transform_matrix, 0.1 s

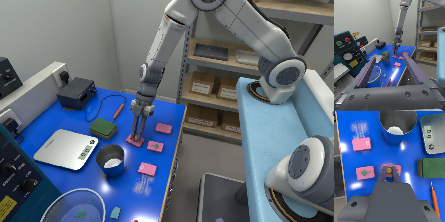R 709 -14 803, 10 43 -90, 97 -24 -1, 14. L 494 327 1081, 57 -79 -23, -82 -55 -13, 80. Camera 533 380 1344, 12 -72 -69, -97 -23 7
right matrix: 0.216 0.971 0.099 0.709 0.870 -0.238 0.432 -0.014 0.443 -0.007 -0.897 0.803; gripper: 0.014
left matrix: 0.024 -0.822 0.569 0.494 -0.262 -0.555 -0.790 0.327 0.965 -0.130 -0.229 1.081; gripper: 0.080

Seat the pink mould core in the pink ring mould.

right matrix: 0.218 0.971 0.101 0.710 0.870 -0.241 0.431 -0.015 0.442 -0.006 -0.897 0.801; gripper: 0.012
